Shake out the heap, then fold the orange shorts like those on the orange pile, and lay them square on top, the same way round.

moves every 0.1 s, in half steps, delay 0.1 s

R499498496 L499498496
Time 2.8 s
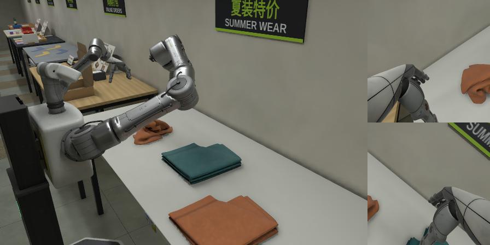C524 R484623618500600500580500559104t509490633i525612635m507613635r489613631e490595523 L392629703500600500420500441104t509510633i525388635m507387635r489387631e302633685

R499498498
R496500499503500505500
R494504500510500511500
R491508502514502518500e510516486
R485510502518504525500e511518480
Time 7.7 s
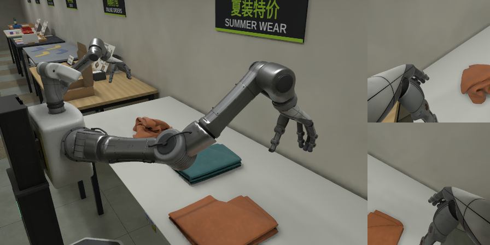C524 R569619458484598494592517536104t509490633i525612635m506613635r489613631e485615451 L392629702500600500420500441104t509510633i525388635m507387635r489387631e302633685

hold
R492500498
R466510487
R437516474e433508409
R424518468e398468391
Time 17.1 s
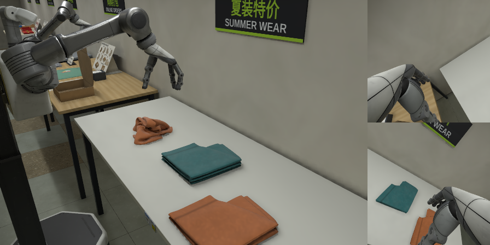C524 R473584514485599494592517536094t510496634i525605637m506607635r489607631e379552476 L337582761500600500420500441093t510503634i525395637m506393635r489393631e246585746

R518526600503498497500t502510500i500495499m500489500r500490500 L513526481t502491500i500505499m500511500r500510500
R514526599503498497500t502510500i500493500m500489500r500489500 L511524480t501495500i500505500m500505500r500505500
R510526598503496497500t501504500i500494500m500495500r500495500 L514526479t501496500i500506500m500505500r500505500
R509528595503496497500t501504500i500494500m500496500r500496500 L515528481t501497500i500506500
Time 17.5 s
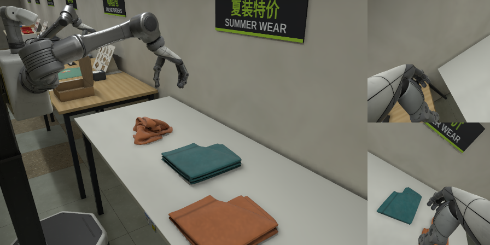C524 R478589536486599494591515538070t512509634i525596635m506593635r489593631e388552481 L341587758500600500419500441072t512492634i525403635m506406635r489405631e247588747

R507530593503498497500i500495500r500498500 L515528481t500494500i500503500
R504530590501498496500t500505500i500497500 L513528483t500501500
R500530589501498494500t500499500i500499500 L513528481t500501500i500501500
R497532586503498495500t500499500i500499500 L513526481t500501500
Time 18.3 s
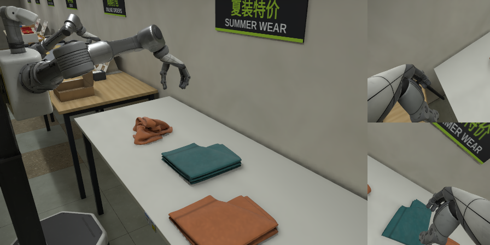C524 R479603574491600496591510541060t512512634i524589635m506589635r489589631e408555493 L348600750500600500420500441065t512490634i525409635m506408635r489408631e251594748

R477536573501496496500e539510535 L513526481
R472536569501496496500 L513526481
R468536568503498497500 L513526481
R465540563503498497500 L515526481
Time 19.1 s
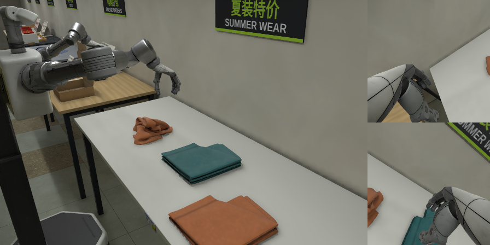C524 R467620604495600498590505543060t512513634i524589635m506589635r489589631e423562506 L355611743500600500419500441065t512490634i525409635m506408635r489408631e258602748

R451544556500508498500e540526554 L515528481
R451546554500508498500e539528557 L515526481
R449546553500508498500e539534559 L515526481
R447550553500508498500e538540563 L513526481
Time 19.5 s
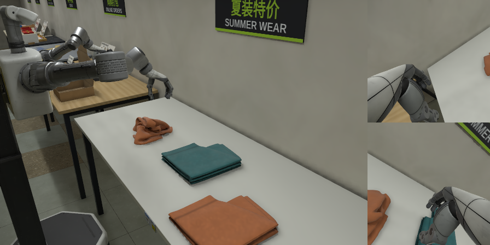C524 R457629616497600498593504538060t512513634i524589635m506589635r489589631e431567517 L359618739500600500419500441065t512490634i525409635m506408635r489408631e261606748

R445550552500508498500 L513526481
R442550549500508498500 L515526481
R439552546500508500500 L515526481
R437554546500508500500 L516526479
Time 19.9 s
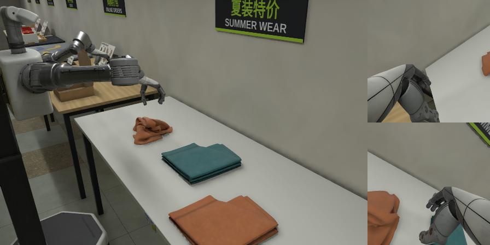C524 R446640627498600499595502532060t512513634i524589635m506589635r489589631e438576531 L362624735500600500420500441065t512490634i525409635m506408635r489408631e265611748

R435554545500506498500 L515526481
R431558542500508498500e515550588 L515526481
R428558539500508498500e510542589 L513526481
R427556537500508498500 L514526479
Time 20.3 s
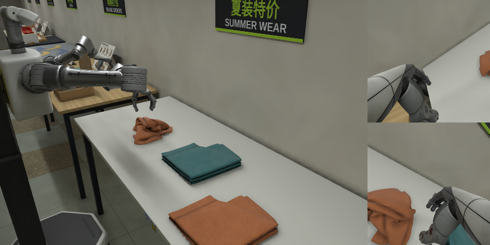C524 R433653637499600499597501526060t512513634i524589635m506589635r489589631e442588548 L366630731500600500420500441065t512490634i525409635m506408635r489408631e269615747

R421558534500508498500 L516528479
R429552529500506498500 L515522481
R457530516500504500500 L507512489
L501502494
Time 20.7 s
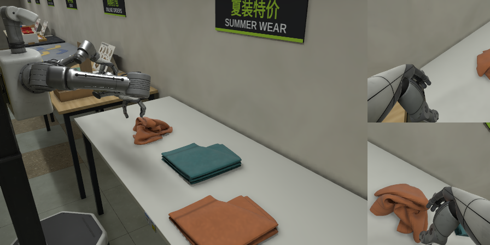C524 R417665644500600500598500520060t512513634i524589635m506589635r489589631e441601567 L369635728500600500419500441065t512490634i525409635m506408635r489408631e273620745

hold
hold
R500500498
hold
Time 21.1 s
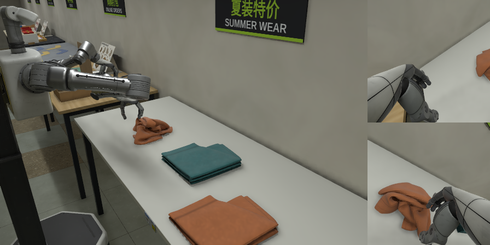C524 R415666645500600500598500520060t512513634i524589635m506589635r489589631e441602569 L370636727500600500419500441065t512490634i525409635m506408635r489408631e274620745

hold
L497496497
hold
hold
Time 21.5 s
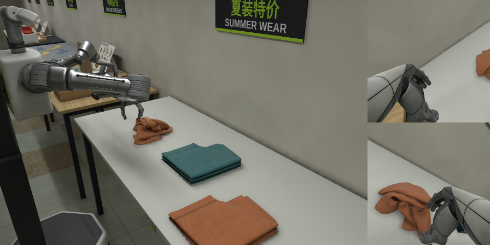C524 R416666645500600500598500520060t512513634i524589635m506589635r489589631e441602569 L369636727500600500419500441065t512490634i525409635m506408635r489408631e273620745

R499498498
Ri500499500m500499500r500499500
R491512504t501504500i500496500m500496500r500496500
R481530512500502500500t501505500i500495500m500495500r500495500e494522525
R476542514500504500500t501505500i500495500m500495500r500495500e490532532
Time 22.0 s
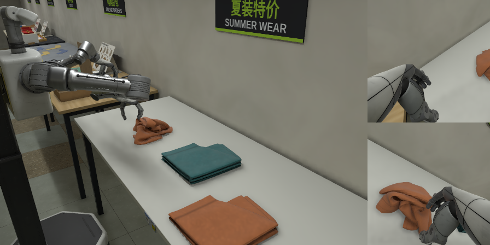C524 R414668646500600500598500519055t513515634i524586635m506586635r489587631e441603569 L369636727500600500419500441065t512490634i525409635m506408635r489408631e273620745

R478544513500504500500t501504500i500496500m500496500r500496500e486538530
R482544512502504500500t500505500i500497500m500498500e486538523
R486546507502504500500t500499500i501500500r500499500e487532517
R491548504t500499500i501500500
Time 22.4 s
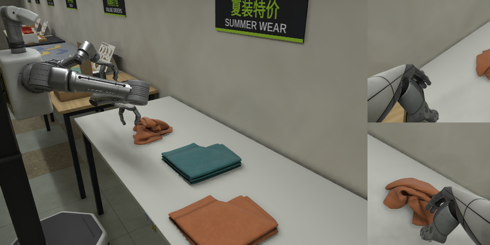C524 R410679649500600500599500516045t514521634i525582635m506582635r489582631e438612576 L369636727500600500419500441065t512490634i525409635m506408635r489408631e273620745

R496548501500502500500t500499500
R502548499t500501500i500499500
R506546500
R515544500e495516497
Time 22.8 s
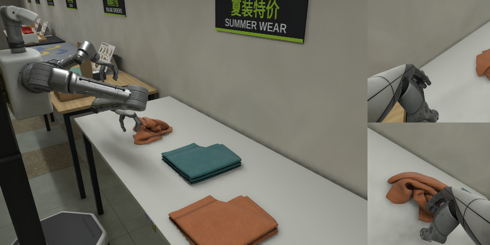C524 R410688650500600500599501515046t513520634i525582635m506582635r489582631e436617577 L369636727500600500419500441065t512490634i525409635m506408635r489408631e273620745

R525540500e500506494
R522526502
hold
hold
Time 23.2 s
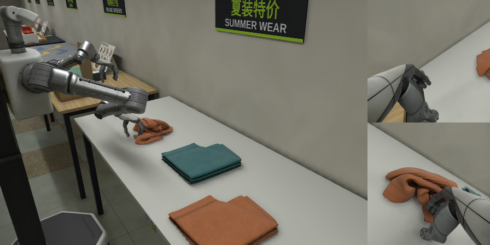C524 R414695651500600500599500515045t514520634i525581635m506581635r489582631e435619576 L369636727500600500419500441065t512490634i525409635m506408635r489408631e273620745

hold
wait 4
R500504498
R500510498m501501500r499500500
R500512498
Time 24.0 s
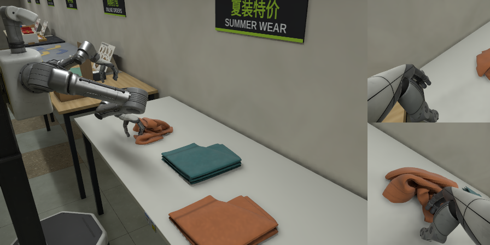C524 R414696651500600500599500515045t514520634i525581635m506581635r489582631e435620576 L369636727500600500419500441065t512490634i525409635m506408635r489408631e273620745

R501512496
hold
Ri499501500
Rm500502501r500501501
hold
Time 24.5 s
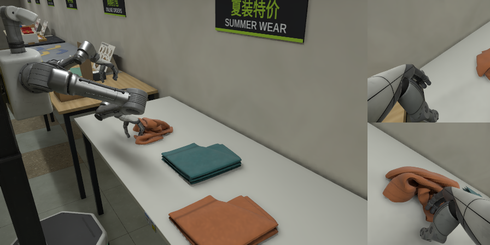C524 R414697651501600500599499515045t514520634i525581635m507581635r488581631e435621576 L369636727500600500419500441065t512490634i525409635m506408635r489408631e273620745

Rt500501500i500499500m500500501r500499501
R499506496500502498500t501504500i500496500m500496500r500495500
R499504496501502494500m500495500r500495500
Rt501504500i500496500m500495500r500495500
Rt501503500i500496500m500495500r500495500
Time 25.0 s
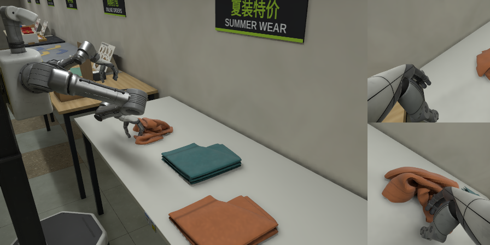C524 R415697651503600500599497514039t514523634i525578635m507577635r489578631e434621576 L369636727500600500419500441065t512490634i525409635m506408635r489408631e273620745

Rt501503500i500496500m500495500r500495500
Rt500503500i500496500m500495500r500495500
Rt501503500i500496500m500495500r500495500
Rt501503500i500496500m500495500r500495500
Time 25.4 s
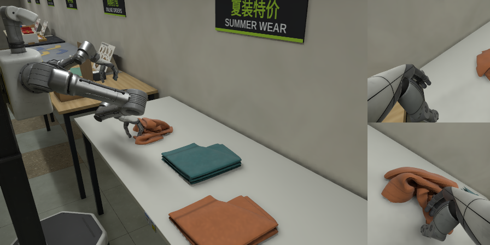C524 R415697651504600501599496514030t515527634i525574635m507571635r489571631e434622576 L369636727500600500419500441065t512490634i525409635m506408635r489408631e273620745

Rt501504500i500496500m500495500r500495500
Ri500496500m500495500r500495500
Rt501504500i500496500m500495500r500495500
Rt501504500i500495500m500495500r500495500
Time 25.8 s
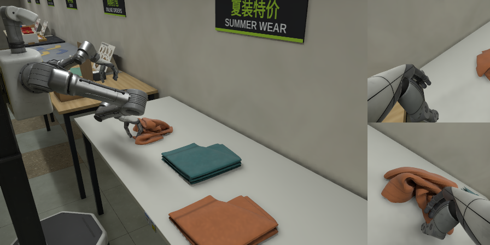C524 R415697651504600501599496514020t515531634i525569635m507564636r489564631e434622576 L369636727500600500419500441065t512490634i525409635m506408635r489408631e273620745

Ri500495500m500494500r500495500
Rt501504501i500495500m500494500r500495500
Ri500494500m500494500r500495500
Rt501505500i500494500m500494499r500495500
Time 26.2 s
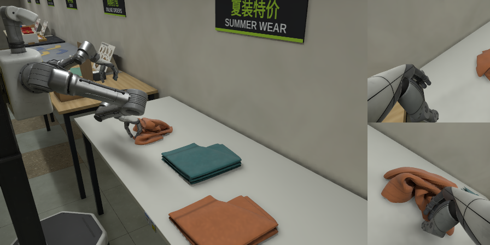C524 R415697651504600501599496514011t516535634i525565636m507559636r489559631e434622576 L369636727500600500419500441065t512490634i525409635m506408635r489408631e273620745

Rt501507500i500494500m500493499r500495500
Rt501507500i500494500r500496500
Rt501507500i500494500m500498500
Rt501509499i500493499
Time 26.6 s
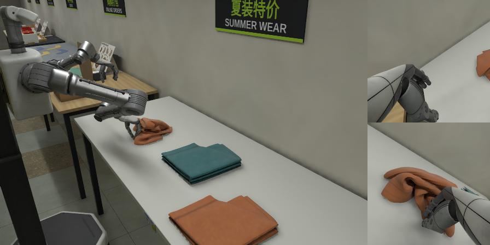C524 R415697651504600501599496514001t517539635i525558636m507554636r489553632e434622576 L369636727500600500419500441065t512490634i525409635m506408635r489408631e273620745

Rt502512496i499494498m499494498
Rt503526490i497488495m499490495
Rt505538482i495483492m499486493
Rt506541479i495483491m499486492
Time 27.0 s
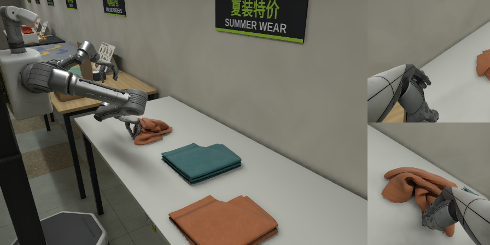C524 R414697651504600501599496514000t517542635i525549634m506554637r489552632e434622576 L369636727500600500419500441065t512490634i525409635m506408635r489408631e273620745

Rt505540480
Rt505537480
Rt504535481m502491495
Rt504534481
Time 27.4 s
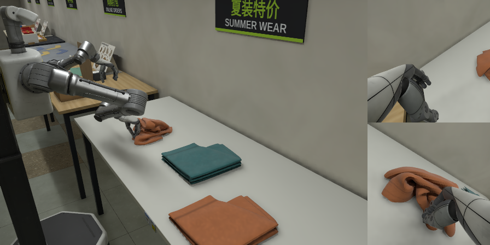C524 R414697651503600501599497514000t518547634i525554636m503550634r489550631e434622576 L369636727500600500419500441065t512490634i525409635m506408635r489408631e273620745

Rt504534481
Rt504534482
Rt504534482m499489494
R499492498500496500500t504534482
R497482495500494500500t504534481
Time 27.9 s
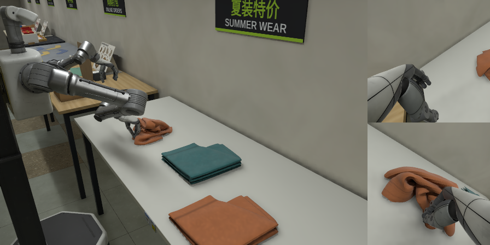C524 R414697650503600500599497515000t518548634i525555636m506551635r489551631e434622576 L369636727500600500419500441065t512490634i525409635m506408635r489408631e273620745

R498474493500494500500t504534481
R498470491500494500500t504534481
R498470491500492500500t504534481e510474492
R498470493500492500500t504534481e510474494
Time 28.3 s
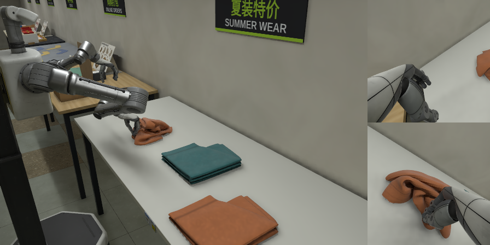C524 R414692649503600500598497519000t518548634i525555636m506551635r489552632e436619574 L369636727500600500419500441065t512490634i525409635m506408635r489408631e273620745

R500470494500494500500t504534481e510476494
R498472493500494500500t504534481e508480494
R497480495t504534481
R499490498500498500500t504534481
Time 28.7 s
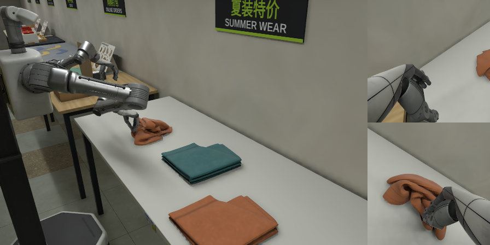C524 R414686648503600501597496524000t518548634i525555636m506551635r489552632e438614573 L369636727500600500419500441065t512490634i525409635m506408635r489408631e273620745

Rt504534481
Rt504534481
Rt504534481
Rt504534481
Rt504534481
R497498495t504534481
Rt504534481
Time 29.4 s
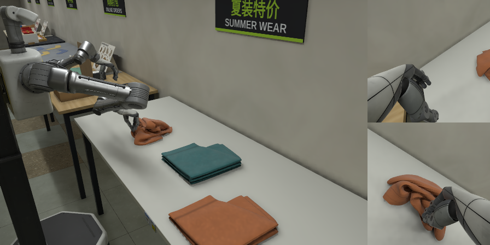C524 R414686648503600501597497525000t518548634i525555636m506551635r489552632e438613573 L369636727500600500419500441065t512490634i525409635m506408635r489408631e273620745

R499498498t504534481
Rt504534481
Rt504534481
Rt504530484i495480491m499492495r500502500
R499496496t499508495i500502500m501509500r499510501
R500492494t495479501i501524502m501533503r499528502
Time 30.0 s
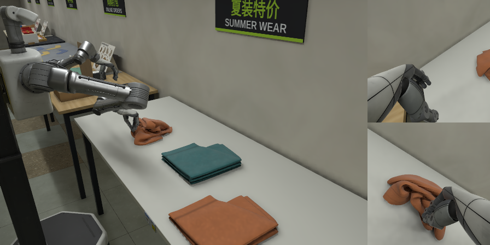C524 R414686648503600501597497525000t518548634i525555636m506551635r489552632e438613573 L369636727500600500419500441065t512490634i525409635m506408635r489408631e273620745

R501492494t493460501i501538500m501543503r500538500
R501492496500500502500t494461501i500528499r500528499
R499494496i498516497m500514498
R499494496r500505499
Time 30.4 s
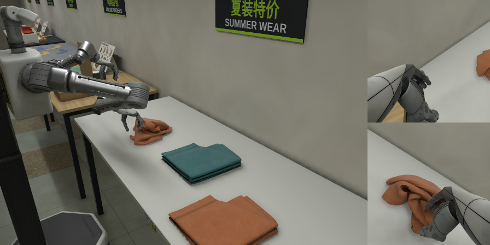C524 R414684648503600500597497525057t513516635i526589637m506589637r488589632e438612572 L369636727500600500419500441065t512490634i525409635m506408635r489408631e273620745

R500494494
R500492494i500501500
R499492496501500502500
R499492496
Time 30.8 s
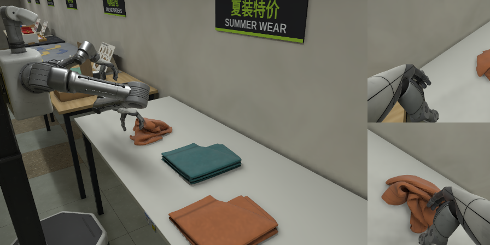C524 R414683647502600500597498525070t512508634i525594635m507594636r488594631e439612571 L369636727500600500419500441065t512490634i525409635m506408635r489408631e273620745

R500494494
R501494494
R501492496
R499492496500500502500
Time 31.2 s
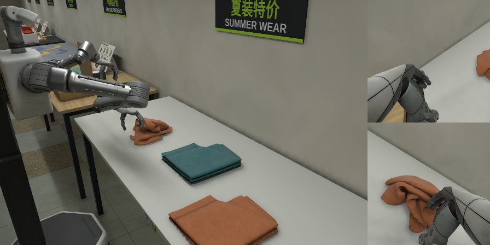C524 R414682646501600501597498525070t512508634i525594635m507594636r488594631e439611570 L369636727500600500419500441065t512490634i525409635m506408635r489408631e273620745

R499492496
R499492496
R499492496
R500494494
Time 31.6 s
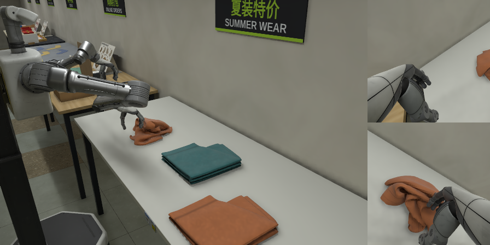C524 R414680646500600501597499525070t512508634i525594635m507594636r488594631e439610569 L369636727500600500419500441065t512490634i525409635m506408635r489408631e273620745

R501494494
R501494496500500502500
hold
hold
